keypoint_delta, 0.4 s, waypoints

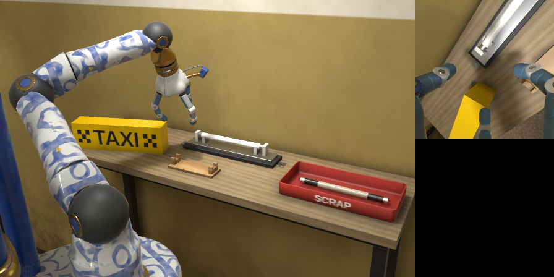R -93 450 1218, 16 92 35, -37 38 -84, 86, tips 0 -51 147, 44 25 146, -43 25 147. Base. Camera 581, -2 40 92, 100 4 0

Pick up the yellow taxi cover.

R350478537463525487491498458t500500500i500500500m500500500 B500500500
